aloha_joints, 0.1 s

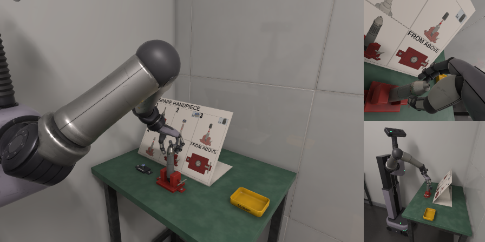R joints 136 30 41 120 78 66 -64, 481 -109 146, -1 1 -100, 85 -52 -1, 34, tips 13 16 104, 19 62 106, 6 63 105, -9 34 54. Torso joints 787. Camera -43 -605 509, 72 61 -32, 65 -76 1
[2.371, 0.525, 0.722, 2.098, 1.363, 1.158, -1.120, 0.42, 0.013, 0.016, 0.104, 0.019, 0.062, 0.106, 0.006, 0.063, 0.105, -0.009, 0.034, 0.054, 0.787]

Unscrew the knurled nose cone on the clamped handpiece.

[2.289, 0.338, 0.770, 1.877, 1.675, 1.427, -0.733, 0.42, 0.013, 0.016, 0.104, 0.019, 0.062, 0.106, 0.006, 0.062, 0.105, -0.009, 0.034, 0.055, 0.787]
